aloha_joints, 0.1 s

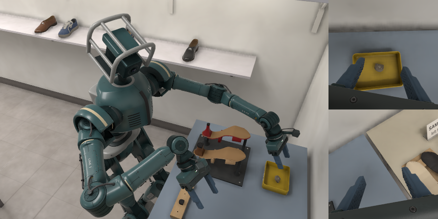R joints 85 45 -69 112 -127 95 70, 548 -205 259, 66 -13 -74, -19 -98 0, 70. L joints 77 23 -65 50 -123 68 20, 726 219 136, 52 -4 -86, -9 -100 -1, 70. Torso joints 388. Base. Camera 707 -693 1046, -43 64 -63, 84 55 -1
[1.351, 0.393, -1.127, 0.881, -2.139, 1.195, 0.342, 0.63, 1.490, 0.784, -1.210, 1.956, -2.224, 1.661, 1.219, 0.63, 0.388, 0.000, 0.000, 0.000]

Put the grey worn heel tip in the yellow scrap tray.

[1.411, 0.430, -1.115, 0.963, -2.117, 1.293, 0.369, 0.63, 1.491, 0.783, -1.210, 1.957, -2.223, 1.663, 1.220, 0.63, 0.388, 0.000, 0.000, 0.000]
